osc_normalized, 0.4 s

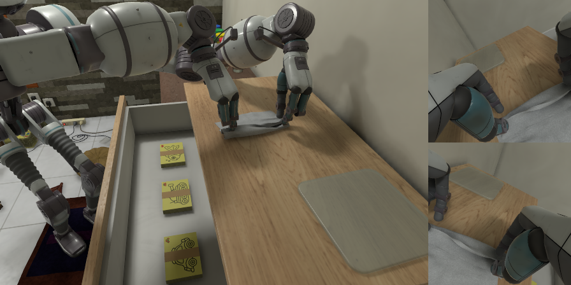R 836 198 990, 12 12 -99, 76 -65 2, 3, tips 22 41 154, 24 75 155, 8 54 92. L 947 312 991, -7 -13 -99, -75 66 -3, 3, tips 21 -41 153, 24 -75 155, 9 -54 93. Camera 1126 -306 1377, -44 65 -62, 83 56 1

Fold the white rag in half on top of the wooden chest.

[0.012, 0.001, -0.096, -0.056, -0.069, 0.002, 0.95, 0.000, 0.000, 0.000, 0.000, 0.000, 0.000, 0.000, 0.000, 0.000, -0.018, 0.014, -0.093, -0.009, -0.026, 0.001, 0.95, 0.000, 0.000, 0.000, 0.000, 0.000, 0.000, 0.000, 0.000, 0.000]
